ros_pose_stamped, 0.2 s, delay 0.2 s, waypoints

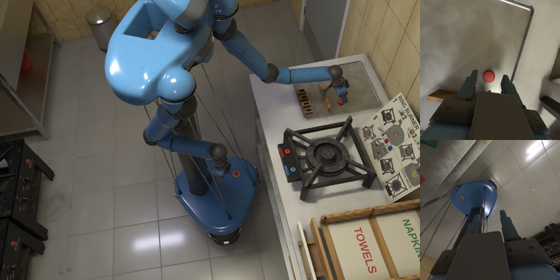R 195 -217 109, 0 0 -100, 0 -100 0, 44. L 615 450 60, 28 19 -94, 55 -83 0, 54. Base. Camera 633 -944 1716, -30 47 -83, 92 37 -12
right_pose: {position: {x: 0.1952, y: -0.2167, z: 0.1087}, orientation: {x: -1.000, y: -0.002, z: 0.000, w: 0.000}}
right_gripper: {position: 0.0444}
left_pose: {position: {x: 0.6151, y: 0.4505, z: 0.0600}, orientation: {x: -0.943, y: -0.285, z: -0.164, w: 0.049}}
left_gripper: {position: 0.0544}
base: {forward: 0.0000, left: 0.0000, turn_left: 0.000}

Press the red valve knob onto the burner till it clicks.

right_pose: {position: {x: 0.1952, y: -0.2164, z: 0.1085}, orientation: {x: -1.000, y: -0.002, z: 0.000, w: 0.000}}
left_pose: {position: {x: 0.6152, y: 0.4495, z: 0.0577}, orientation: {x: -0.943, y: -0.286, z: -0.165, w: 0.050}}
base: {forward: 0.0003, left: -0.0004, turn_left: 0.000}
